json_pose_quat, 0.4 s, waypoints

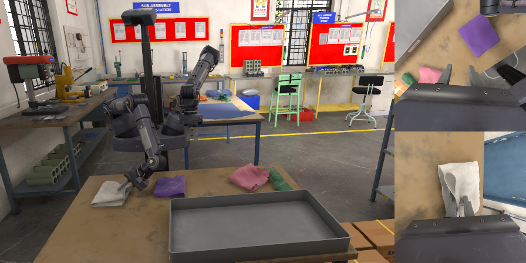R 505 -111 35, -8 -77 -63, -7 -62 78, 15. L 441 226 247, 14 0 -99, -70 -71 -10, 40. Base. Camera 1581 164 665, -95 7 -32, 9 100 -3
{"right": {"position": [0.505, -0.111, 0.035], "rotation": [0.431, 0.901, -0.047, -0.021], "gripper": 0.015}, "left": {"position": [0.441, 0.226, 0.247], "rotation": [0.026, -0.923, 0.379, -0.063], "gripper": 0.040}, "base": [0.000, 0.000, 0.000]}

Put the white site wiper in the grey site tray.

{"right": {"position": [0.505, -0.106, 0.038], "rotation": [0.430, 0.901, -0.047, -0.021], "gripper": 0.016}}
